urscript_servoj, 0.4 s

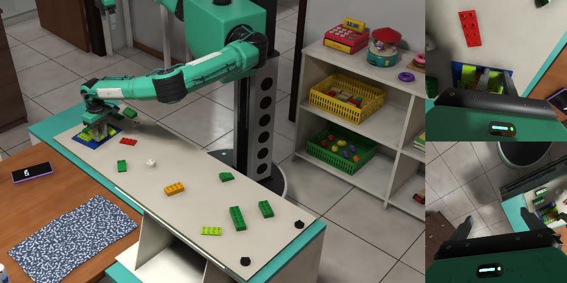R joints 110 77 -82 125 -69 110 -128, 404 -374 324, -1 0 -100, 0 100 0, 110. L joints 93 16 -110 82 95 -72 -1, 633 35 50, 0 1 -100, 91 42 0, 31. Torso joints 565. Base. Camera 1081 1679 1224, -40 -70 -59, -86 51 -1
servoj([1.9228, 1.3391, -1.4356, 2.1821, -1.2089, 1.9112, -2.2298]) # right
rq_move(0) # right
servoj([1.6165, 0.2781, -1.9151, 1.4233, 1.6631, -1.2601, -0.0170]) # left
rq_move(183) # left
set_torso([0.565])
set_base([0.000, 0.000, 0.0000])

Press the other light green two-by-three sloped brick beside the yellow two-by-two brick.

servoj([1.9204, 1.3405, -1.4372, 2.1843, -1.2116, 1.9082, -2.2303]) # right
servoj([1.6002, 0.2635, -1.9349, 1.4123, 1.6544, -1.2334, -0.0107]) # left
rq_move(206) # left
set_torso([0.566])
set_base([0.000, 0.000, 0.0001])
